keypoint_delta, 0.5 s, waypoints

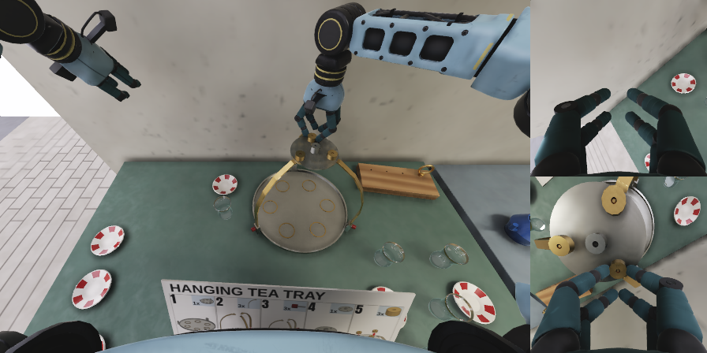R 132 335 412, 1 100 0, -84 0 54, 18, tips 19 -18 131, 19 17 130, -19 7 128, -19 -8 129. L -326 226 450, 0 77 64, 71 45 -54, 21, tips 19 18 131, 19 -18 131, -19 -18 131, -19 18 131. Base. Head 0 52. Camera 635, 0 79 61, 100 0 0

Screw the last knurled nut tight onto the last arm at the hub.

R497500502487500512512499487t499526487i500463477m500471479r500529479 L500500500503502498497498503t500500500i500499500m500499500r500500500 B500500500
